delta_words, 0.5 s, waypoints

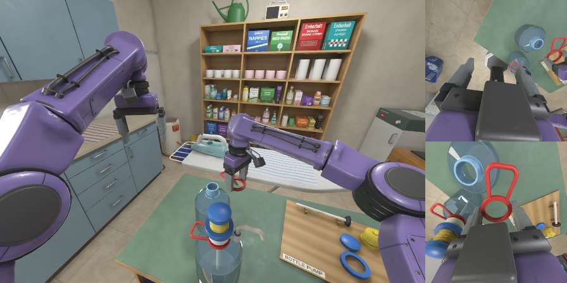R 86 383 441, 0 100 -1, 72 0 70, 66. L -196 190 412, 0 100 0, 99 0 12, 94. Base. Camera 639, 0 44 90, 100 0 0

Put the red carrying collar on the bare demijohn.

R left 88 away 21 ccw 11 close 12 L right 0 tipaway 0 B500500500
